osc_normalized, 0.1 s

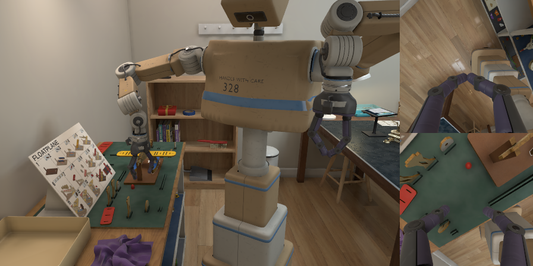R 237 -401 110, 1 1 -100, -99 16 -1, 59, tips 0 -38 146, 0 37 147. L 347 320 393, 0 0 -100, 0 -100 0, 0, tips 0 9 145, 0 -5 146. Base. Camera 1092 416 667, -81 -50 -31, -52 85 -1

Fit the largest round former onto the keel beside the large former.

[0.093, 0.099, -0.032, 0.002, 0.006, 0.183, 0.07, 0.000, 0.000, 0.000, 0.000, 0.000, 0.000, 0.000, 0.000, 0.000, 0.000, 0.000, 0.000, 1.00, 0.000, 0.000, 0.000, 0.000, 0.000, 0.000, 0.000, 0.000, 0.000]
